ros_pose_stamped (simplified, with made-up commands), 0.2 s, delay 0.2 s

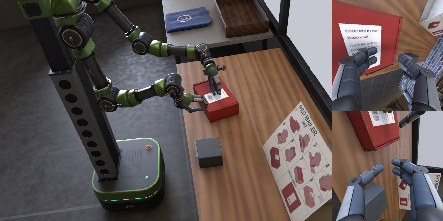R 565 -243 161, 74 21 -64, 65 0 76, 18, tips 0 -18 145, 12 17 147, -12 17 147. L 653 -108 130, 17 -58 -80, 22 -77 60, 45, tips 0 32 145, 12 -31 147, -12 -31 147. Base. Camera 544 -1429 1235, -10 74 -67, 99 0 -15
right_pose: {position: {x: 0.5647, y: -0.2433, z: 0.1605}, orientation: {x: 0.607, y: 0.672, z: 0.359, w: 0.225}}
right_gripper: {position: 0.0181}
right_thumb: {thumb_x: 0.0000, thumb_y: -0.0182, thumb_z: 0.1453}
right_index: {index_x: 0.0115, index_y: 0.0169, index_z: 0.1467}
right_middle: {middle_x: -0.0115, middle_y: 0.0169, middle_z: 0.1467}
left_pose: {position: {x: 0.6531, y: -0.1077, z: 0.1298}, orientation: {x: 0.939, y: 0.132, z: 0.044, w: 0.313}}
left_gripper: {position: 0.0454}
left_thumb: {thumb_x: 0.0000, thumb_y: 0.0317, thumb_z: 0.1451}
left_index: {index_x: 0.0115, index_y: -0.0309, index_z: 0.1468}
left_middle: {middle_x: -0.0115, middle_y: -0.0307, middle_z: 0.1468}
base: {forward: 0.0000, left: 0.0000, turn_left: 0.000}

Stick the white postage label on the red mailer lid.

right_pose: {position: {x: 0.5639, y: -0.2429, z: 0.1608}, orientation: {x: 0.607, y: 0.672, z: 0.359, w: 0.226}}
right_gripper: {position: 0.0189}
right_thumb: {thumb_x: 0.0000, thumb_y: -0.0182, thumb_z: 0.1454}
right_index: {index_x: 0.0115, index_y: 0.0165, index_z: 0.1467}
right_middle: {middle_x: -0.0115, middle_y: 0.0165, middle_z: 0.1469}
left_pose: {position: {x: 0.6246, y: -0.1155, z: 0.1338}, orientation: {x: 0.939, y: 0.132, z: 0.044, w: 0.314}}
left_thumb: {thumb_x: 0.0000, thumb_y: 0.0311, thumb_z: 0.1449}
left_index: {index_x: 0.0115, index_y: -0.0299, index_z: 0.1468}
left_middle: {middle_x: -0.0115, middle_y: -0.0313, middle_z: 0.1470}
base: {forward: -0.0001, left: 0.0000, turn_left: 0.000}
